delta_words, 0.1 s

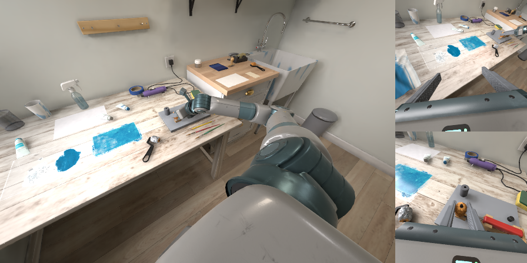R -131 480 607, -59 62 52, 66 -1 75, 32. L -612 366 43, 15 63 76, 95 -30 6, 128. Base. Camera 551, 0 72 70, 100 0 0

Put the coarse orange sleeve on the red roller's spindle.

R left 1 down 8 tipnear 1 tipright 1 close 31 L away 2 tipaway 0 B500500500
